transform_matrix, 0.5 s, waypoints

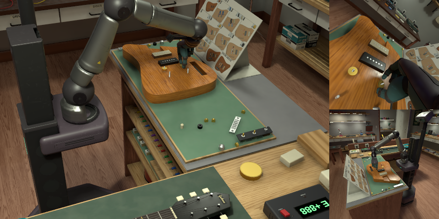R 537 117 931, 0 -1 -100, 13 99 0, 14, tips 15 27 125, 15 67 126, 7 43 74, -10 41 66, -21 40 59. Base. Camera -184 -1321 1831, 33 74 -58, 92 -39 2
matrix: -0.991 0.132 0.005 0.537 0.132 0.991 -0.005 0.117 -0.006 -0.004 -1.000 0.931; gripper: 0.014; thumb: 0.015 0.027 0.125; index: 0.015 0.067 0.126; middle: 0.007 0.043 0.074; ring: -0.010 0.041 0.066; little: -0.021 0.040 0.059
base: 0.000 0.000 0.000

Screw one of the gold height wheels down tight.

matrix: -0.692 -0.722 -0.013 0.537 -0.722 0.692 0.001 0.115 0.008 0.010 -1.000 0.928
